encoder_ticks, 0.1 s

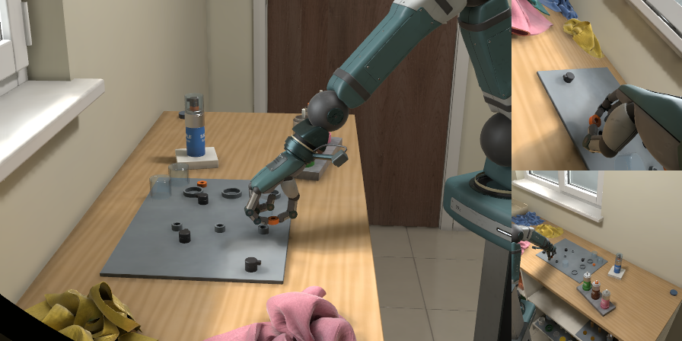R joints 11 15 121 7 0, 565 -83 840, 0 0 -100, 98 -19 0, 9, tips 18 28 106, 19 60 108, 6 44 68. Torso joints 473. Base. Camera 1145 991 1411, -42 -83 -35, -89 46 -1
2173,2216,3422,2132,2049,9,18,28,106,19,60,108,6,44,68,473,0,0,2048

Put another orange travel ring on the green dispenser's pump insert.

2234,2169,3416,2185,2047,5,17,30,105,19,56,106,6,44,66,473,0,0,2048
